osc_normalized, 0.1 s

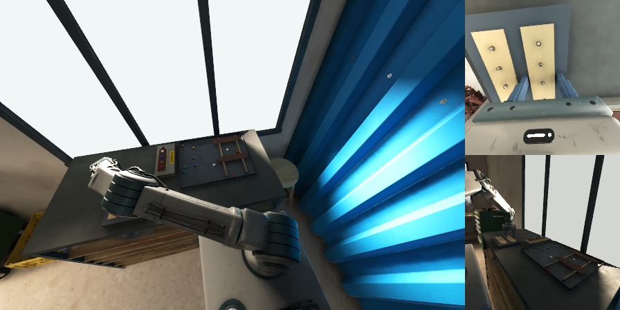R 462 538 42, 0 0 -100, 100 -1 0, 60. Base. Camera -2 132 769, 62 -15 -77, -24 -97 0

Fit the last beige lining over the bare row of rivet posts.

[0.001, 0.001, 0.009, 0.000, 0.000, 0.000, -0.20, 0.000, 0.000, 0.000]
